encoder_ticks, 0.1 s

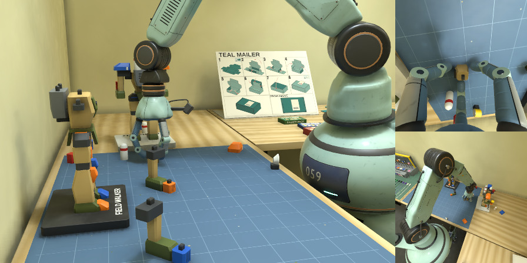R joints 37 34 107 18 34 -89, 365 -277 806, 3 7 -100, 79 61 6, 42, tips 0 -29 147, 26 14 146, -25 14 147. Torso joints 236. Base. Camera 719 646 1099, -45 -86 -23, -89 46 0
2468,2436,3264,2249,2430,1033,42,0,-29,147,26,14,146,-25,14,147,236,0,0,2048

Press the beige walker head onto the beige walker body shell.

2468,2437,3266,2250,2427,1032,42,0,-29,147,26,14,146,-25,15,147,236,0,0,2048
